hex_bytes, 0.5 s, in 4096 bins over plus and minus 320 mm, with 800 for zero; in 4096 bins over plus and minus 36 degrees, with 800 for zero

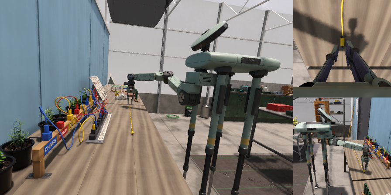R -143 294 1477, -1 100 3, -99 0 -14, 19. Base. Camera 1174, 1 16 99, 100 -8 0

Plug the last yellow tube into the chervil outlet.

8618038CF80E8257FDD6C800800800
